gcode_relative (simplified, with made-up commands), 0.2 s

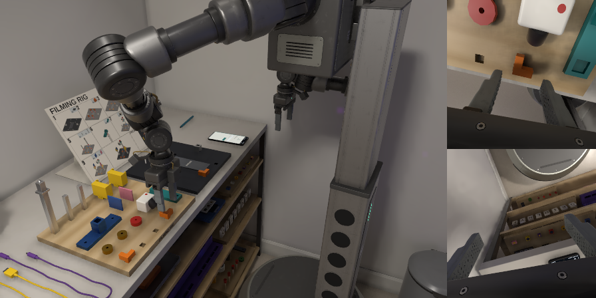R 226 -222 97, 0 0 -100, 0 100 0, 110. L 329 405 69, -7 5 -100, 10 -99 -6, 52. Base. Camera -258 1043 703, 46 -75 -48, -86 -51 -2

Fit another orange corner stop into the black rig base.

T2 G91 G1 X-0.5 Y-0.5 Z-0.5
